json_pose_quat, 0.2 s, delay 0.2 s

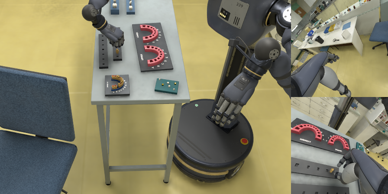R 407 -412 77, -9 -7 -99, -58 82 0, 5, tips 16 32 123, 16 60 124, 7 44 74, -10 41 65, -21 39 59. L 534 298 334, 0 0 -100, -100 0 0, 96, tips 15 12 123, 21 -106 124, 4 -106 125, -13 -107 122, -28 -104 102. Base. Camera 1223 611 1178, -47 -46 -75, -73 69 3
{"right": {"position": [0.407, -0.412, 0.077], "rotation": [0.052, 0.301, -0.952, 0.018], "gripper": 0.005, "thumb": [0.016, 0.032, 0.123], "index": [0.016, 0.060, 0.124], "middle": [0.007, 0.044, 0.074], "ring": [-0.010, 0.041, 0.065], "little": [-0.021, 0.039, 0.059]}, "left": {"position": [0.534, 0.298, 0.334], "rotation": [0.000, 0.708, -0.707, 0.000], "gripper": 0.096, "thumb": [0.015, 0.012, 0.123], "index": [0.021, -0.106, 0.124], "middle": [0.004, -0.106, 0.125], "ring": [-0.013, -0.107, 0.122], "little": [-0.028, -0.104, 0.102]}, "base": [0.000, 0.000, 0.000]}

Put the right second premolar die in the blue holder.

{"right": {"position": [0.407, -0.412, 0.063], "rotation": [0.001, 0.283, -0.959, 0.001], "gripper": 0.012, "thumb": [0.015, 0.028, 0.125], "index": [0.015, 0.065, 0.126], "ring": [-0.010, 0.041, 0.066], "little": [-0.022, 0.039, 0.059]}}
